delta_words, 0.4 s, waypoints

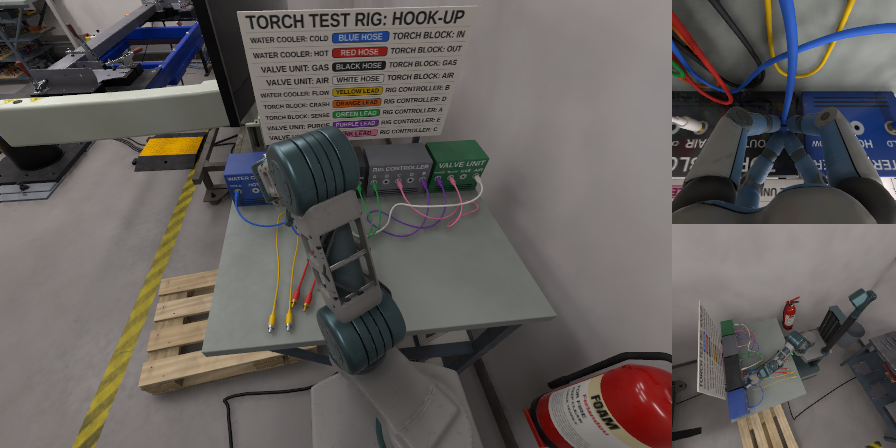R -144 600 672, -7 72 70, -75 -49 43, 8, tips 0 -19 155, 18 0 155, 0 9 151, -8 0 151. Base. Head -6 49. Camera 687, 0 75 66, 100 0 0

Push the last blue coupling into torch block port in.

R away 7 tipaway 0 close 8t500525484i461499469m500472476r527500476 B500500500 E500500
